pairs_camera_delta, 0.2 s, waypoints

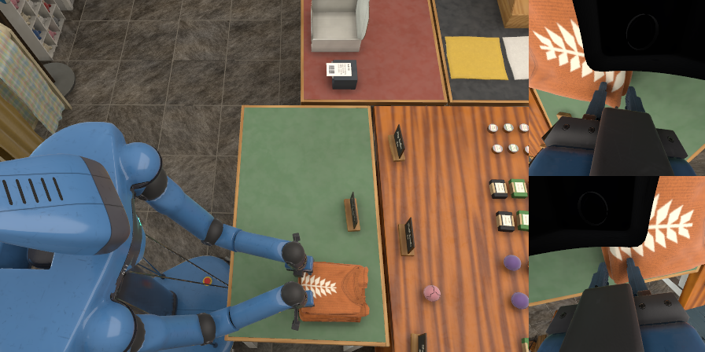R 143 462 1562, 24 40 89, 97 -16 -18, 36. L 148 353 1615, 24 44 87, -96 -3 28, 36. Base. Camera 1699, -5 -43 -90

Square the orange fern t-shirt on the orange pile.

R: position x=+0 y=+1 z=+0 grip=-6 | L: position x=+0 y=+0 z=+0 grip=-6 | base forward=+0 left=+0 turn_left=+0.0
